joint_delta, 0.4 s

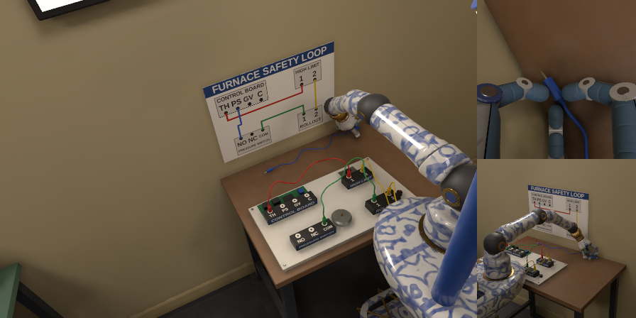R joints -2 76 -14 49 -29 46 -90, 728 -186 7, 19 -56 -80, -25 76 -60, 19, tips 0 -18 132, 15 7 132, -16 8 132. Torso joints 531. Base. Camera -289 593 947, 76 -16 -63, -35 -92 -19

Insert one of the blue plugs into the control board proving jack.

R501507499495499497502489t500505500i494498500m506497501 B500500500
